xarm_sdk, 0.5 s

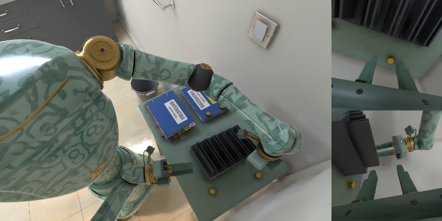R 402 207 129, 71 71 2, -8 5 100, 40. L 573 368 97, 5 -5 -100, 27 96 -4, 38. Base. Camera 469 76 750, -39 36 -85, 77 63 -8
right.set_servo_cartesian([401.6, 206.8, 129.0, 88.6, 5.4, 135.0])
right.set_gripper_position(311)
left.set_servo_cartesian([572.6, 368.4, 97.0, -178.0, 3.4, 164.7])
left.set_gripper_position(297)
base.move(0.0, 0.0, 0.0)

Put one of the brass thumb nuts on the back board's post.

right.set_servo_cartesian([401.3, 206.9, 129.1, 88.6, 5.4, 135.1])
left.set_servo_cartesian([611.8, 375.0, 69.3, -180.3, 5.7, 166.7])
base.move(0.1, 0.0, 0.0)
